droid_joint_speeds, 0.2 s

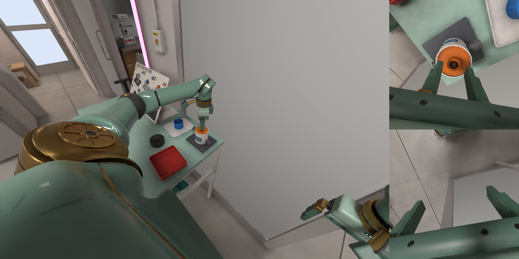R joints 93 34 -96 116 -126 102 -130, 395 -115 166, 0 0 -100, 0 100 0, 110. L joints 55 60 -48 87 -149 118 119, 476 428 127, -1 0 -100, 66 75 -1, 39. Torso joints 387. Base. Head 49 43. Camera 104 62 579, 48 55 -68, 75 -66 0

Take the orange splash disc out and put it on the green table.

[0.00, 0.00, 0.00, 0.00, 0.00, 0.00, 0.00, 0.00, -0.03, 0.02, -0.21, -0.04, 0.19, -0.36, 0.21, 0.65, -0.002, 0.000, 0.000, 0.00, 0.00, 0.00]
